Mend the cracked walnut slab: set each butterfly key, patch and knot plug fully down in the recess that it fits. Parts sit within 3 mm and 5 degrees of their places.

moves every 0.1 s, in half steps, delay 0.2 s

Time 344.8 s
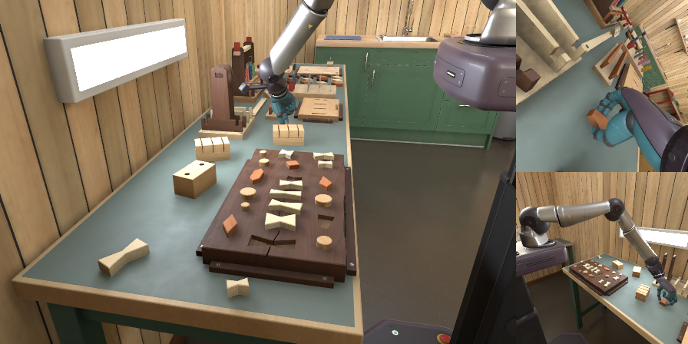C526 R522602556524597498510500599029t515526624i524570625m506569625r490540566l479539559e549484486

Rt500503499i500499500r500500499l500500499
Rt500508498i500498499m500497498r500500497l501500497
Rt501513497i499496499m500495498
Rt501512497r500500497l501501497
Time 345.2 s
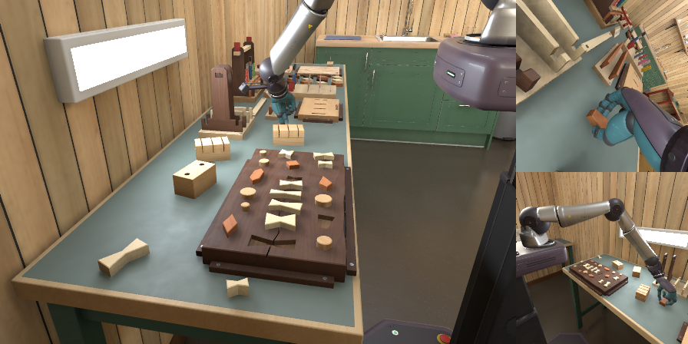C526 R522602556524597498510500599024t515527624i524566625m506566625r490540566l478539560e549484486

Rt501512497i499494499m500493498r500500497l501500497
Rt501512497m499492498r500500497l500500498
Rr500500497l500500498
Rt501513496i499493498r500500497l500500498
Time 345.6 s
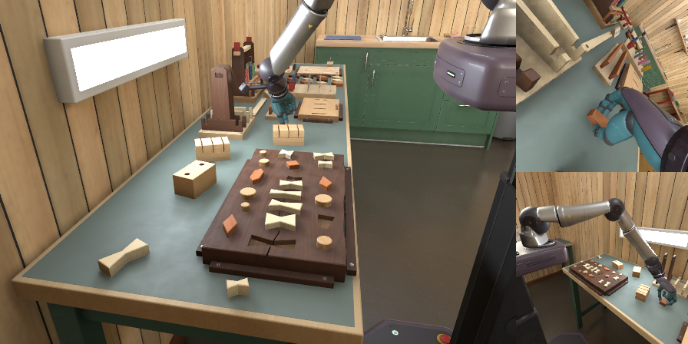C526 R522602556524597498510500599022t515530624i523566625m507566625r490540562l479540556e549484486

Ri500494498l500501498
R503488497t501512497r500501498l500501498
R503472495i500495499
R502446484500496500500r500501498l500501499
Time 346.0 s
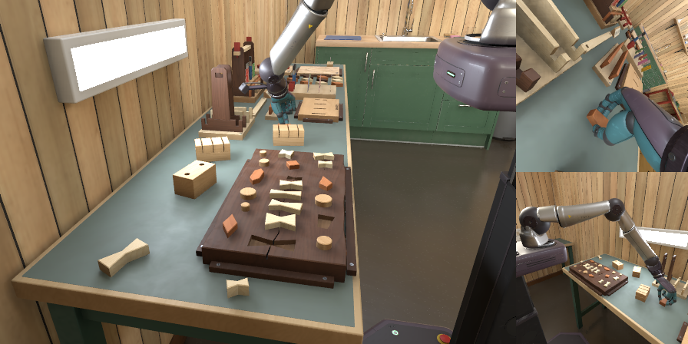C526 R522602556524597498510500599021t515529624i523565625m506565625r490540559l479540553e549484486

R503422466500488500500m500494498r499501499l500501499e497412472
R504412435500478500500t501511497
R506418404500470500500i499496499r500501499
R508436380500464500500t500510498r500502499
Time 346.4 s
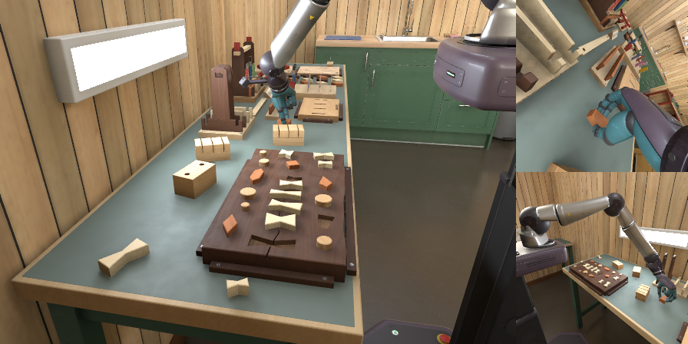C526 R523595554524597498508500600022t515529624i524566625m506565625r490541557l478541552e549477485

R510454364500460500500t500509498m500495498e465408394
R512468358500460500500e457428379
R512478357498460500500e452446366
R513484355498460500500i500497499e459460370
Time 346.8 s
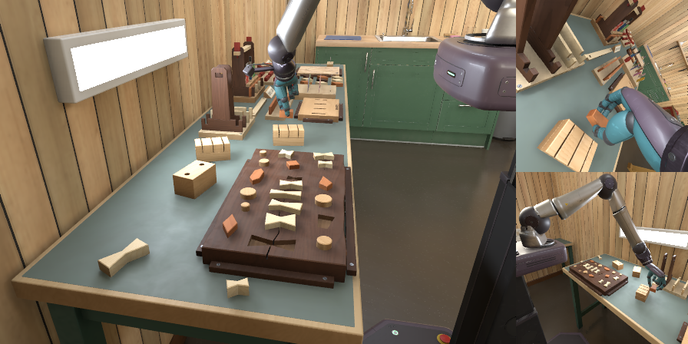C526 R523584538524597503489499599022t515529624i523566625m506565625r490543556l478541551e546458472

R515490355498460500500t500509498e477462395
R515492355500462500500e502458436
R514496357500462500500
R512498358500462500500
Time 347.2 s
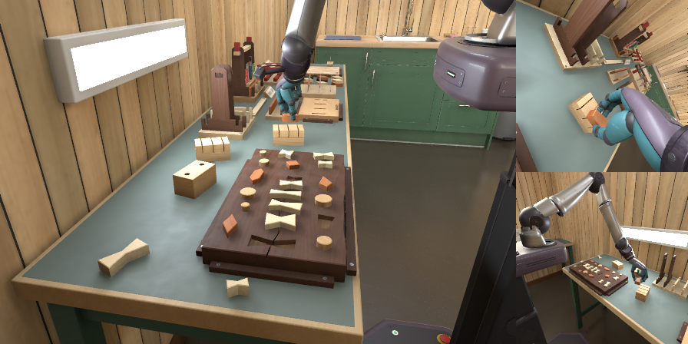C526 R524581514522597508467500594022t515529624i524566625m506566625r490543556l478541551e539450451

R510498358498462500500
R508500357498462500500
R510500358498462500500
R510502358500462500500
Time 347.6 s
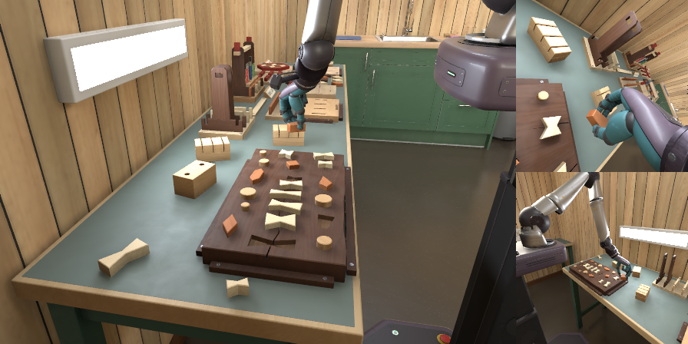C526 R526580491521597513447499585022t515529624i524566625m506565625r490543556l478541551e541444445

R512502358500462502500
R512504358500464500500e487504445
R514504359500464500500
R514504359500464500500
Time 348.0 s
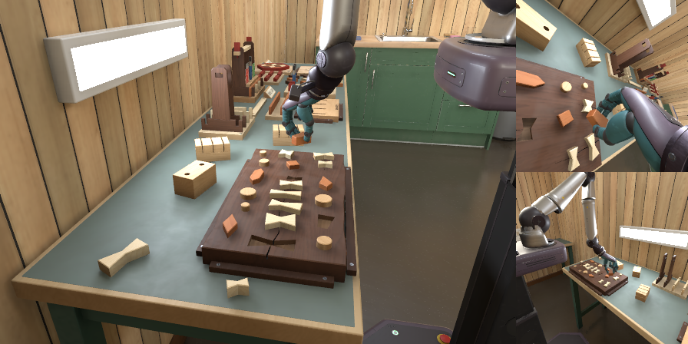C526 R527580468517597517430500572022t515529624i524566625m506565625r490543556l478541551e540442437

R514506359498464500500
R512506358498464500500
R513508361498464500500
R513508361500464500500
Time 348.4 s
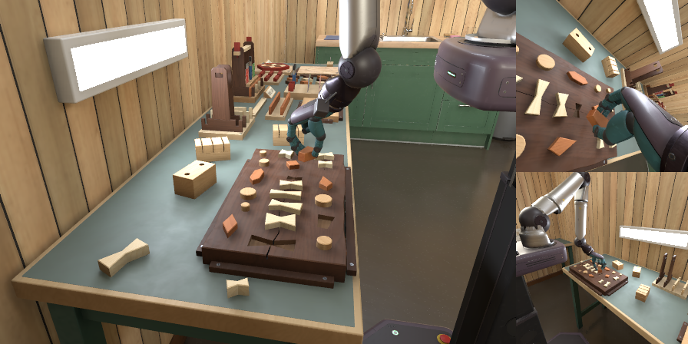C526 R529581445513597521417499556022t515529624i524566625m506565625r490543556l478541551e538443426

R513508361500464500500
R513510363500466500500
R512514367498466500500
R511518385498472500500e502526435
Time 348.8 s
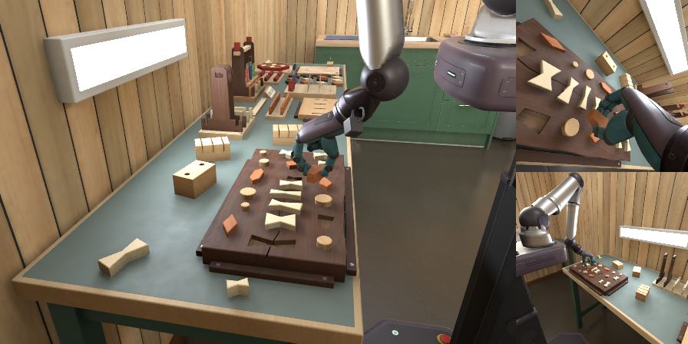C526 R530583422509597523407500538022t515529624i524566625m506565625r490543556l478541551e537446411

R508520413498478500500t501509497e498530452
R506522446500486502500
R505520472
R502514490t501511497i499495499m500494498
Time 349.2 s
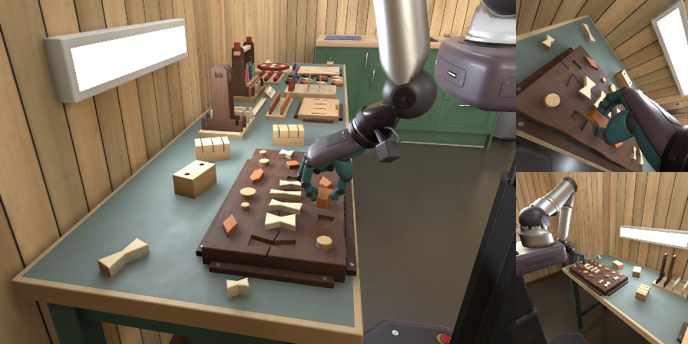C526 R532585402505597524402500522022t515529624i524566625m506566625r490543556l478541551e538450399

Rt502514497i499494499m500493498
Rt502514496m500492497
Rt501514496
Rt501513496
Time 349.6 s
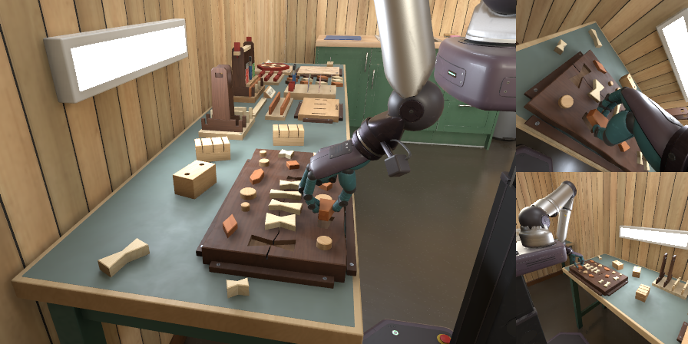C526 R532588398504597524402499518021t515529624i523565625m506565625r490543556l478541551e537453396

Rt500511497i499495498m499493497
Rt500510498m499494498
Ri500496499
R503500503t501511497
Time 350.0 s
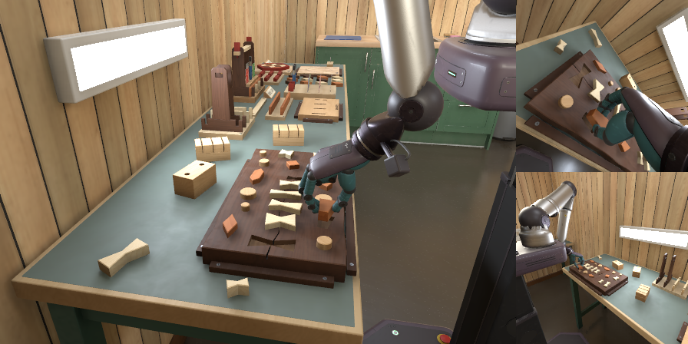C526 R532588398504597524402499518021t516529624i523565625m507565625r490543556l478541551e537453397

R503500505
hold
Rt500509498
Ri499496499
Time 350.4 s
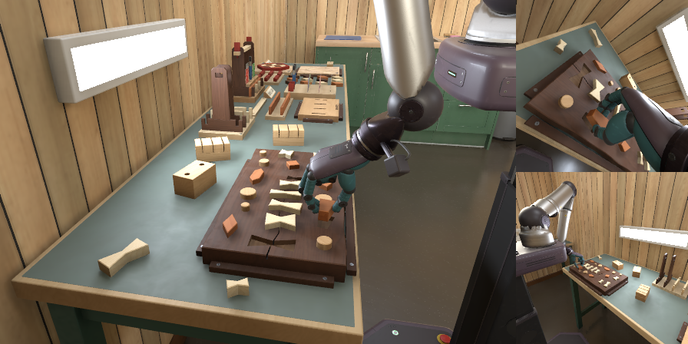C526 R532588398504597524402499518022t516529624i524566625m506565625r490543556l478541551e537453397

Rm500495498
Ri499497499
Rt500508498
hold
Rt500509498
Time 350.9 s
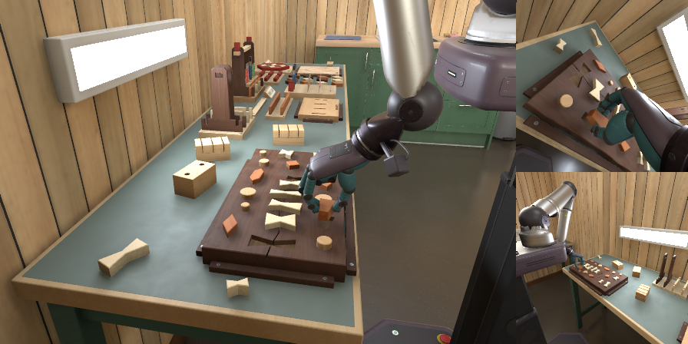C526 R532588399504597524402499519022t515529624i523566625m506565625r490543556l478541551e537454397

Rt500510497
Ri500496499
hold
Rt501511497m500494498
Rt501512497i500495499m500493498
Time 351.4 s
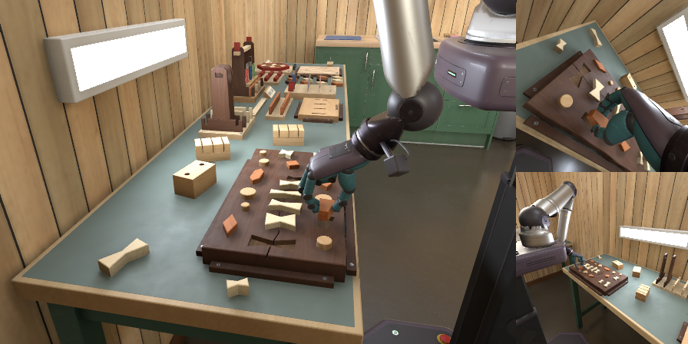C526 R532588399504597524402499519022t515529624i523566625m506566625r490543556l478541551e537454397

hold
R504502501i499495499
R504510501t501511497
R504516501i499496499
R501518502t501510498m499494498
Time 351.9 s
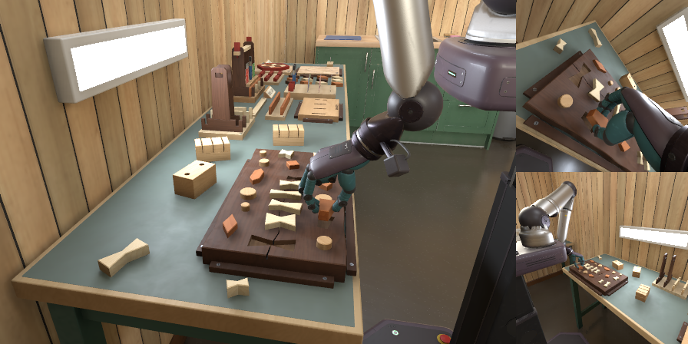C526 R532588399504597524402499519021t515529624i524565625m507565625r490543556l478541551e537454397

R501516502
R501514502t500509498i500497499
R502510500m500495498
R502508500t500508498
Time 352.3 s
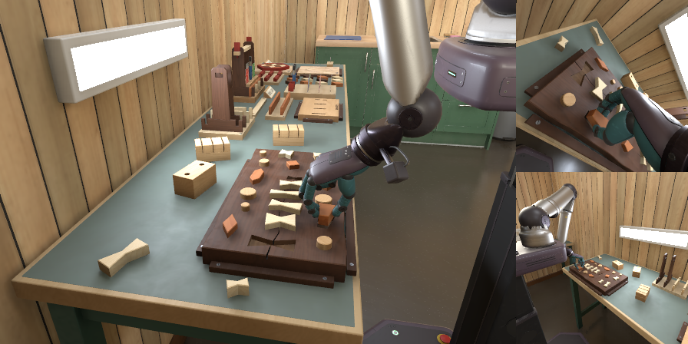C526 R532591399504597524402500519022t515529624i523565625m506565625r490543556l478541551e535457396

R502506500
hold
hold
hold
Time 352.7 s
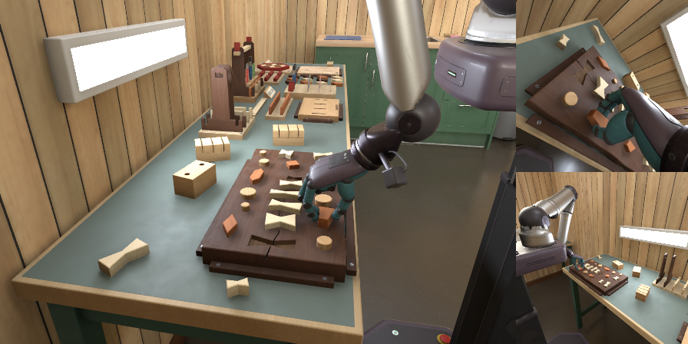C526 R532593399504597524402499519022t515529624i524565625m506565625r490543556l478541551e535459395

hold
R502500500
R502502500
hold
Rt501507499i500498500m500496499
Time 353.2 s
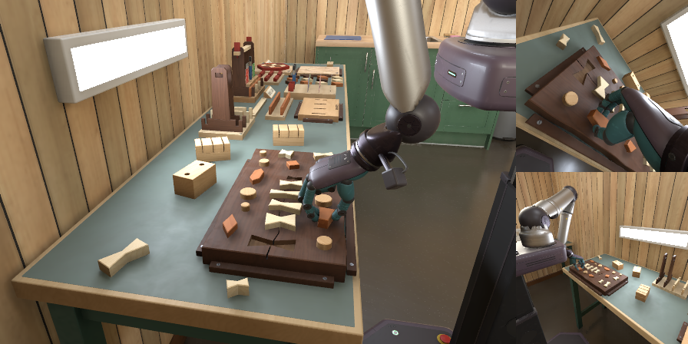C526 R532593399504597524402499519022t515528624i524565625m506565625r490543556l478541551e534459395

Rt500502500i500499500m500499500
Rt500499500i500501500m500501500
Rt500497500i500503500m500503500
Rt500495500i500505500m500505500
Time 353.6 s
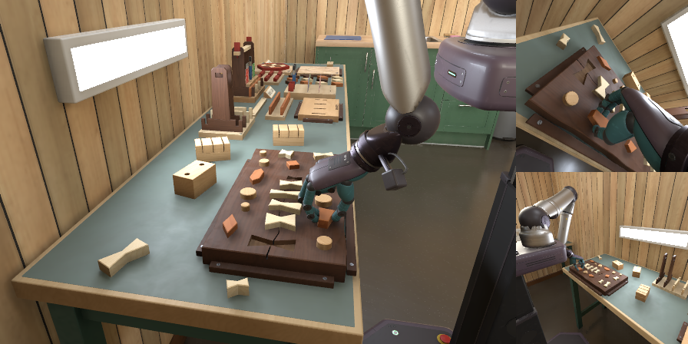C526 R532594399504597524402499519023t515528625i524565625m506565625r490543556l478541551e534459395

Rt500494500i500507500m500505500r500500503l500499501
Rt500496500i500507500r500499504l501498505
Ri500506500r500498507l500499504
Rt500499500m500502500l500499503
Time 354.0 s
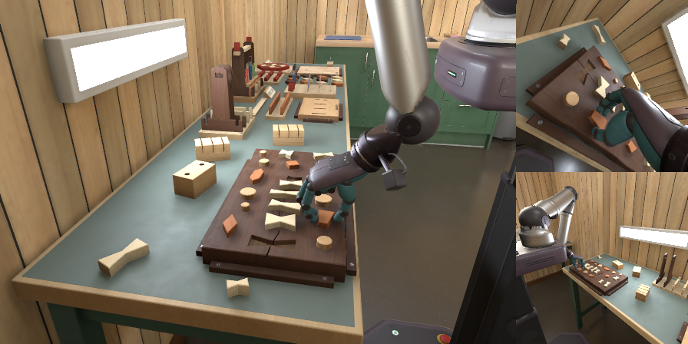C526 R532594398504597524402499518032t515523625i524570625m506570625r490543557l478541551e534459395

Rt500499500i500501501r500500503l500500502
R501496502r500500502
R496482501500502500500i500499500r500500502l501500502
R484468500498504500500t500504500i500494500m500496500r500499502l501499503
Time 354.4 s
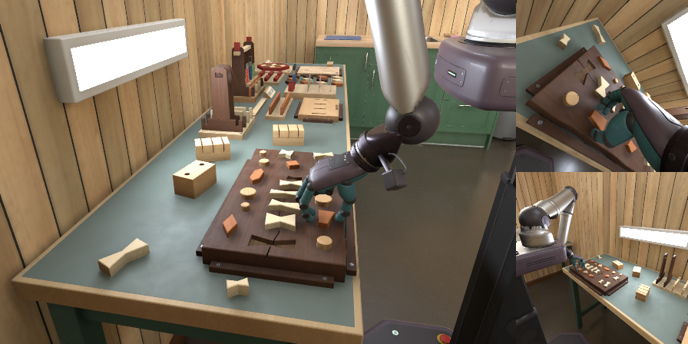C526 R532594399504597524402499518038t515521625i524576625m506573625r490541563l478539556e534459395

R452460494496510501500t500505499i500497499m500498499
R422462488491514502500t501510498i500496499m500496499r500500499l500500499
R391470482491518502500t500502500i500498500m500499500r500500501l500500501
R377478481489520501500t500505499i500496500m500497500r500500499l500501499
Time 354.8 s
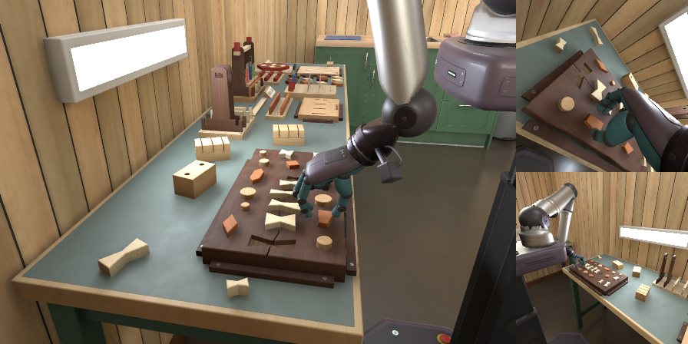C526 R529590398504597523402500520033t515524624i524571625m506571625r490540566l479539559e536454397

R367486478489520503500t500496501i500499501m500500501r500500501l500500501
R367492478489520503500
R365494478490520506500t500496501i500501500e482522522
R367498478490520506500
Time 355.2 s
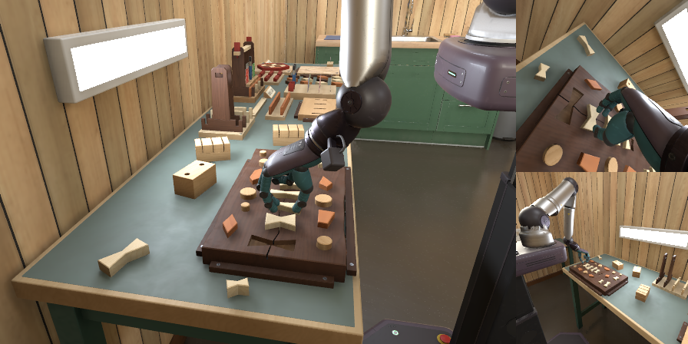C526 R510586395506598517405500531025t515528624i524568625m506568625r490540565l479539559e537450402

R367500478490520506500
R367500478490518506500
R367502478490518506500
R367502478490518506500
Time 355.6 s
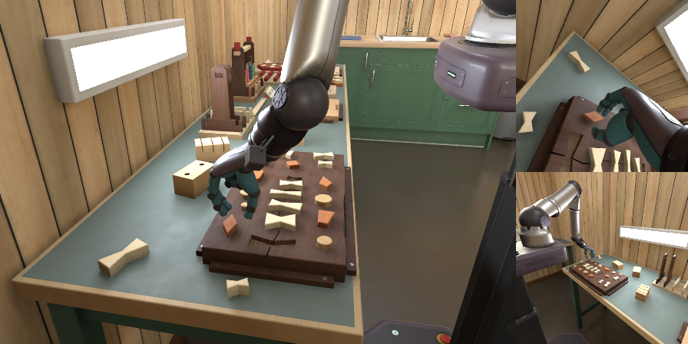C526 R488586391505599511409500542030t515524624i524569625m506569626r490540566l479539559e534454405

R367504478490518506500
R367506478490518506500
R373508482492518506500
R383512482492518506500
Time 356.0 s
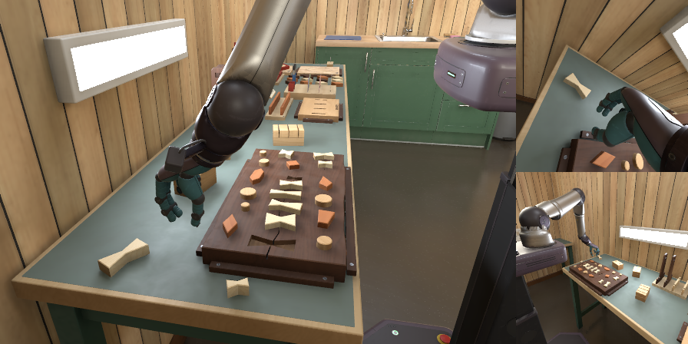C526 R465587386503600506414500551030t515524624i524569625m506569626r490540566l479539559e529464408

R406518486494514507500
R435522489495510505500
R464522495
R486516498
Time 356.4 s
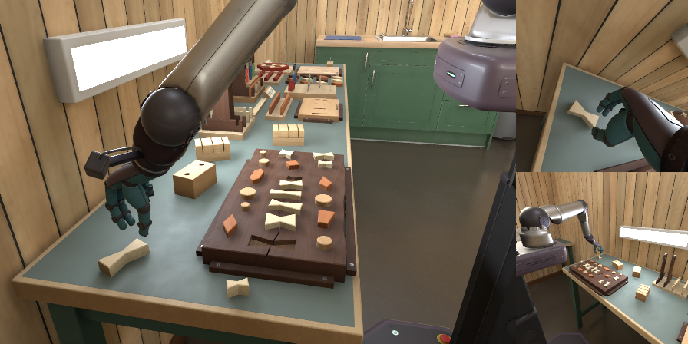C526 R445589383501600501419500559030t515524624i524569625m506569626r490540566l479539559e525480407

R498510501
hold
hold
hold
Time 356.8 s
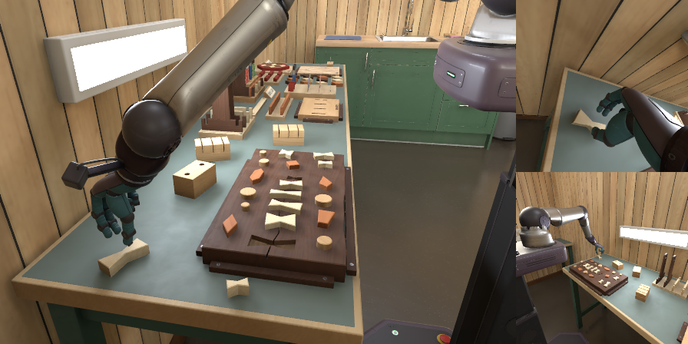C526 R441592382500600500421500561030t515524624i524569625m506569626r490540566l479539559e524487406

hold
R504512501
R504526501t500501500m500499500
R502540500t500506499i500498500m500497499r500500499
R502540500t500505500i500496500m500495500r499500500
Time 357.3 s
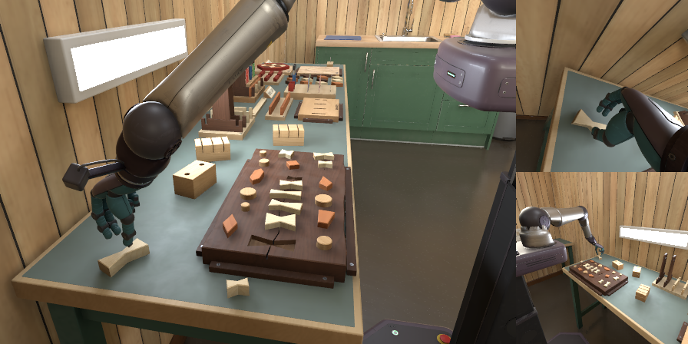C526 R440593382500600500421500561030t515524624i524569625m506569626r490540566l479539559e524487406

R502536500i500495500r499500500
R502524500t500503499i500498499m500498499r500500499
R504514501t500499500i501500500m500499500r501500500
Rt500499500i500499500
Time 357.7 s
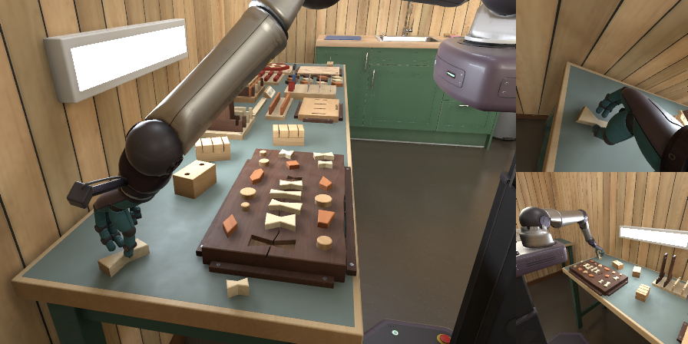C526 R440600382500600500421500561021t515529624i524566625m506565626r490540566l478539559e524493405

Ri500499501
Rt500504500i500496500m500495500
Ri500495500
Rt500504500
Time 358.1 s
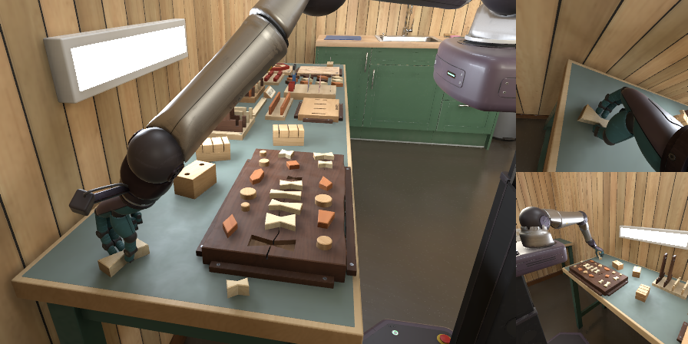C526 R441602382500600500421500561020t515529624i524564625m506564625r490540566l479539559e524495405

Rt500501500i499499500
Rt500507498i499497499m500496498r500500498l500500499
Rt501513496i499495498m500494497r500500497l501500497
Rt501514495i499494498m500494497
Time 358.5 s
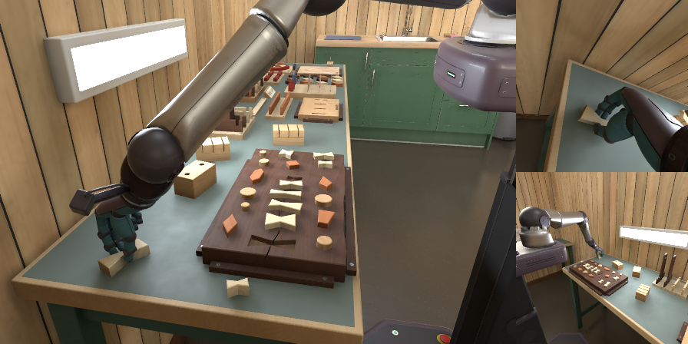C526 R441602382500600500421500561013t515532624i524561626m506560626r491540566l479539559e524495405

Rt501514495i499493497m499493497r500500497l501501497
Rt501513496i499493498r499500497
Rl500500498
Rr500500497l500500498
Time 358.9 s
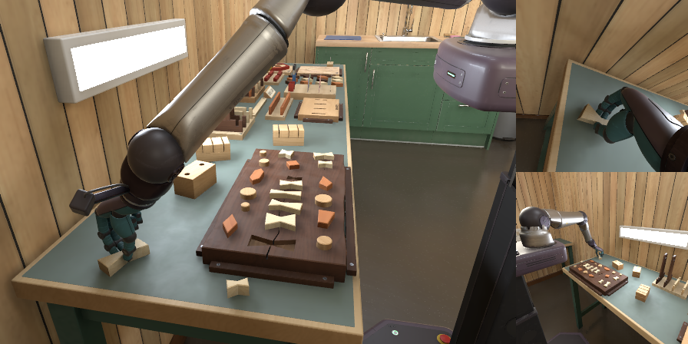C526 R441602382500600500421500561010t515534623i523560625m506559625r491540563l479539556e524495405

hold
Rr500501497l500501498
R503488503500498500500
R506470501500496500500
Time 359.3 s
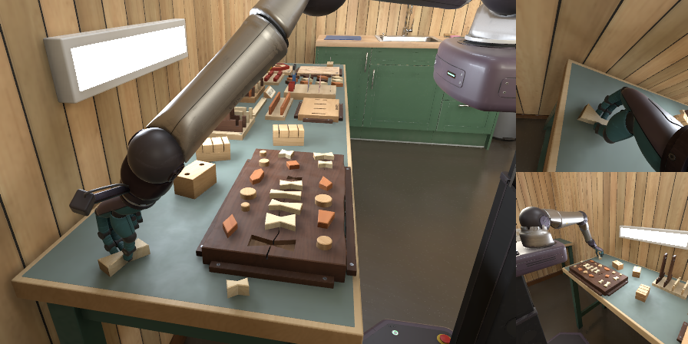C526 R441602382500600500421500561010t515534624i523560625m506559625r490540559l479540554e524495405

R512450501500486500500r500501499l500501499
R522438502500474502500e502412515
R535442501500462500500e507402522
R545452503500456500500t500513496m500494498r499501499l500501499e511404521
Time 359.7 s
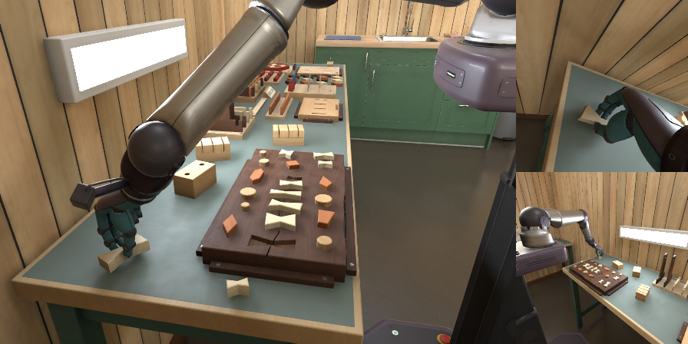C526 R441598382500600500419500559010t515534624i523560625m506559625r490541557l478541552e524491406

R551464503500452500500e510420525
R553474501500450500500
R555480502500450500500
R555484502500450500500t501511496r500501500
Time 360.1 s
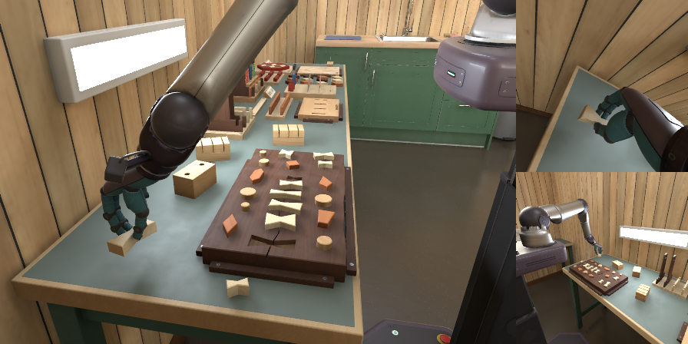C526 R447590382499600500408500539010t515534624i523560625m506559625r490542556l478542551e525475409

R557486502500450500500t501511497i500494498
R558488500500450498500
R560490501500450498500
R559492503500450498500
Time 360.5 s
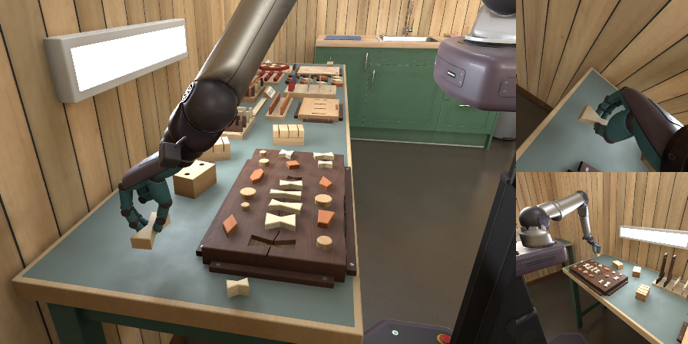C526 R455587382499600500401499511010t515534624i523560625m506559625r490543556l478542551e528465412

R559494503498448500500t501510497i499496499m500495498
R559494503498448500500
R559494503498450500500t501509497
R560494501500450500500
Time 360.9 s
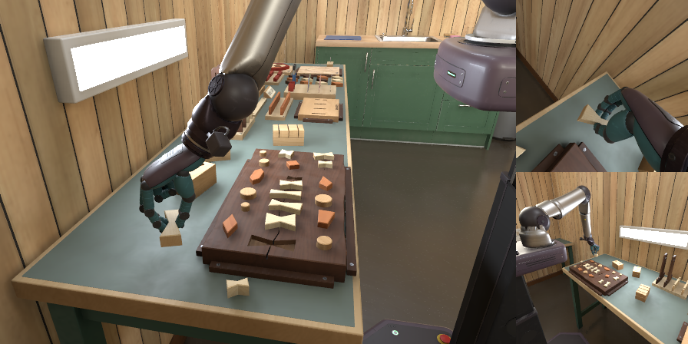C526 R465586382500600501402500483011t515534624i524559625m506559625r490543556l478542551e529460420

R560496501500450500500m499496498
R560496501500450500500
R562498501498448500500
R562498501498448500500t501510497i499495498m500495498
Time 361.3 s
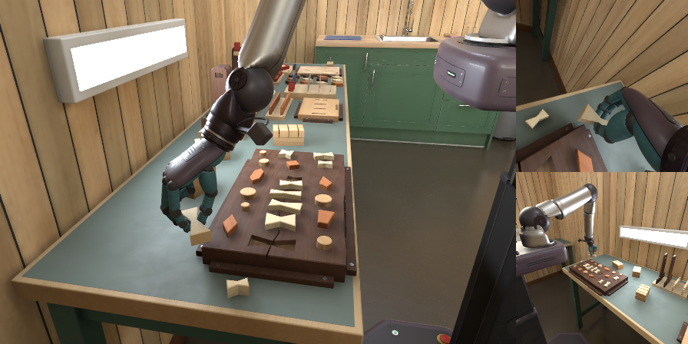C526 R474586382500600501410500455011t515534624i524560625m506559625r490543556l478542551e529460434

R561498503498450500500t501511497
R562498501500450500500m500494498
R562498501500450500500t501512496i499494498
R562498501500450500500
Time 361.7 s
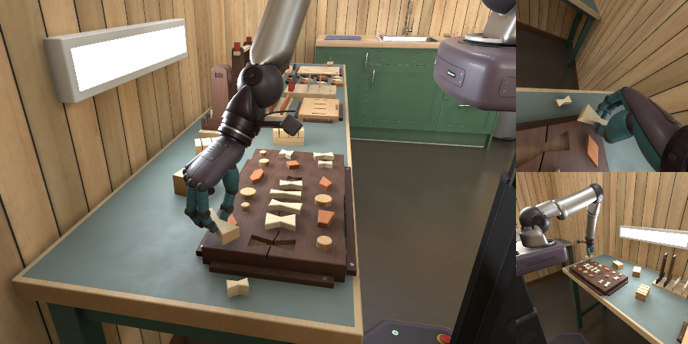C526 R484586382500600500427500431011t515534624i524560625m506559625r490543556l478542551e531462446

R562500501500450500500
R562500501498450500500t501511497
R562502501498450500500
R557502502500452500500
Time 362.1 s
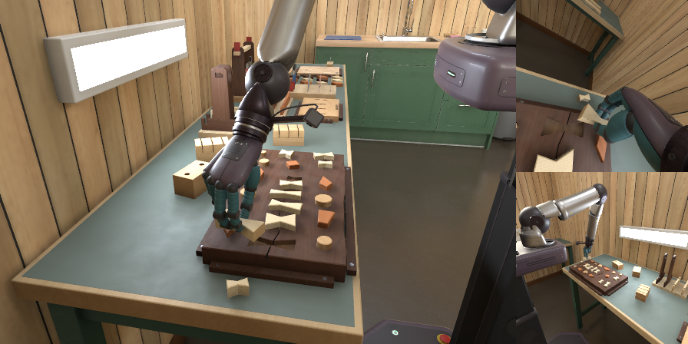C526 R493586382500600501449500414010t515534624i523560625m506559625r490543556l478542551e533464453

R551504501500458500500
R541506500500466500500t501510497i499495499m500495498
R529510501500478500500
R516512502t501509497
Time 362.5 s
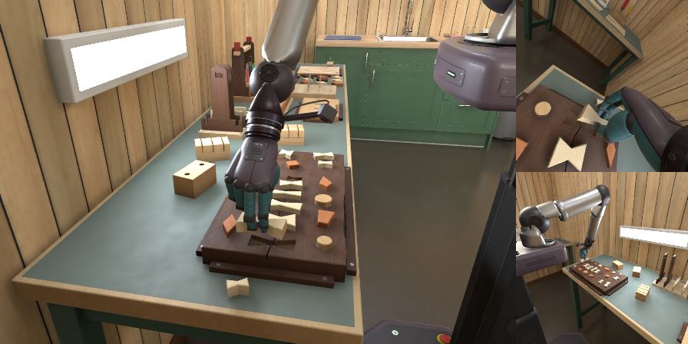C526 R503586382500600500475500403010t515534624i523560625m506559625r490543556l478542551e534466458

R508510502m499496498
Rt500508498i500496499
hold
Ri500496498
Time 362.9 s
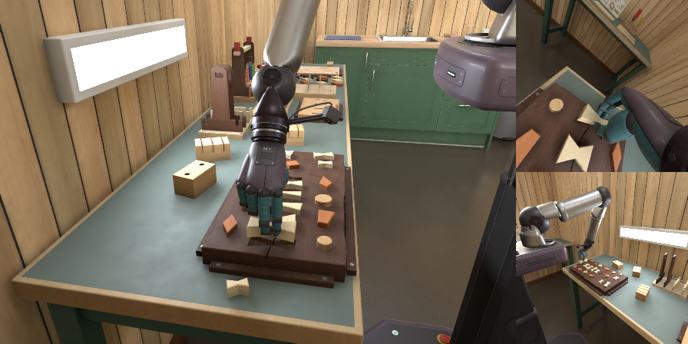C526 R506588382500600500484500401011t515534624i523560625m506559625r490543556l478542551e534468459

hold
Rt501508498i500497499
hold
Rt501510497i499496499
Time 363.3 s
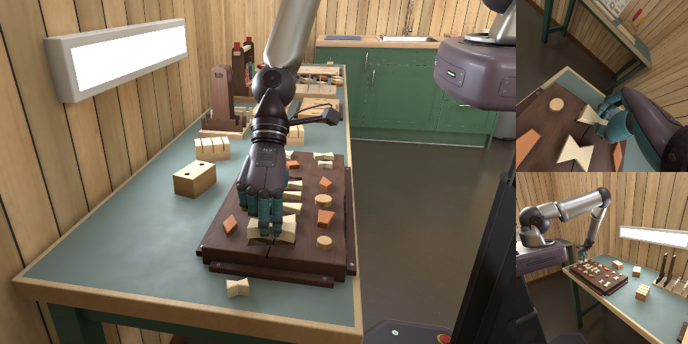C526 R506588382500600500484500401011t515533624i524559625m506559625r490543556l478542551e533468459

Rt500509497
hold
hold
R502506500
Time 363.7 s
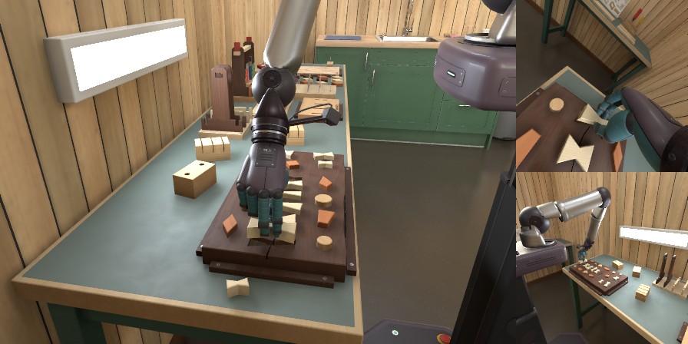C526 R506588382500600500484500401011t515534624i524560625m506559625r490543556l478542551e533468459

R502514500500502500500t501510497m500495498
R502520500i499495498
R502518500
R502514500
